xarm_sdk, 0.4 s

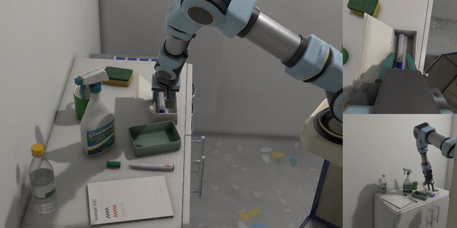R 123 -696 57, -36 -35 -86, -62 78 -6, 33. Camera 1284 134 1109, -65 -45 -61, -58 81 3
arm.set_servo_cartesian([123.4, -696.0, 57.3, -176.0, -30.3, -143.7])
arm.set_gripper_position(351)

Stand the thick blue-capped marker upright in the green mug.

arm.set_servo_cartesian([124.3, -690.6, 30.6, -176.3, -30.1, -143.6])
